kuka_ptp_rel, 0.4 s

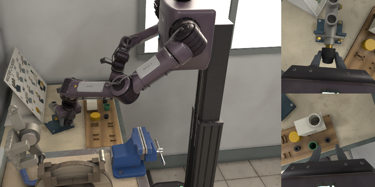R joints -32 52 -1 119 -44 -49 -90, 347 -327 904, 32 -6 -94, -19 -98 -1, 45. L joints 51 6 -67 50 -53 -25 45, 568 -51 883, 17 -33 -93, -89 -46 0, 41. Torso joints 892. Base. Camera 422 1439 1880, -12 -86 -49, -99 13 2

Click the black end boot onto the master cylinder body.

L: PTP_REL {A1 1.79, A2 -4.83, A3 -0.19, A4 -7.10, A5 0.97, A6 1.12, A7 -1.78}
L: GRIP(30.8)
